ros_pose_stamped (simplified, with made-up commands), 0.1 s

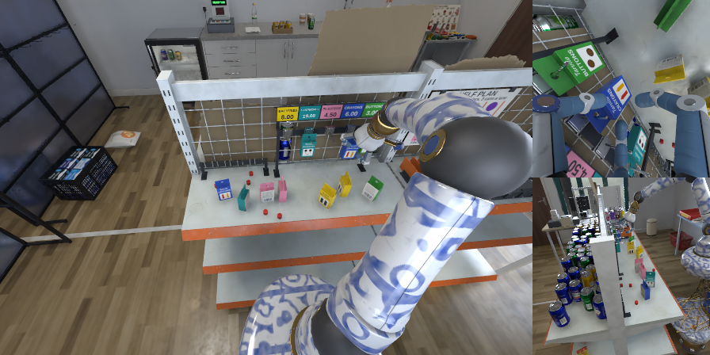R 581 -248 184, 49 -5 -87, -43 85 -29, 43, tips 0 -30 133, 25 15 133, -25 15 133. Base. Camera 19 142 682, 68 -8 -73, -11 -99 0
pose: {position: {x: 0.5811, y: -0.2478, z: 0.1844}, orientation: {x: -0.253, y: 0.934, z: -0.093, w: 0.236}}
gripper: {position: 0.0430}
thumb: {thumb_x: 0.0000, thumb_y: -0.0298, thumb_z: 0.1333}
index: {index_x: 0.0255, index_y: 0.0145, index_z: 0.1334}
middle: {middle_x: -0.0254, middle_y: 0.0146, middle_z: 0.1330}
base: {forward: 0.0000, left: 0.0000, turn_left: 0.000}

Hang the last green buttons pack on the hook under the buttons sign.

pose: {position: {x: 0.5850, y: -0.2482, z: 0.1878}, orientation: {x: -0.245, y: 0.925, z: -0.091, w: 0.277}}
gripper: {position: 0.0326}
thumb: {thumb_x: 0.0000, thumb_y: -0.0265, thumb_z: 0.1330}
index: {index_x: 0.0191, index_y: 0.0115, index_z: 0.1325}
middle: {middle_x: -0.0203, middle_y: 0.0116, middle_z: 0.1326}
base: {forward: -0.0001, left: 0.0000, turn_left: 0.000}
